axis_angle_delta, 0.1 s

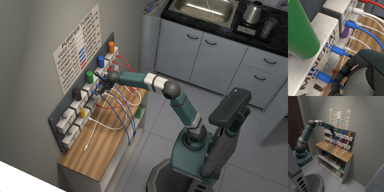R 717 -5 1085, 44 57 -69, 6 -79 -61, 0, tips 18 42 106, 18 58 107, 7 44 67. Base. Camera 115 889 2517, 18 -57 -80, -92 -38 6

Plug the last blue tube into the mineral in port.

position: -0.7 -0.6 1.2; rotation: 0.01 0.04 -1.00 0.5; gripper: 0.6; thumb: -0.1 -1.0 0.0; index: -0.1 0.3 0.1; middle: 0.0 0.0 0.7
base: 0.0 0.0 0.0
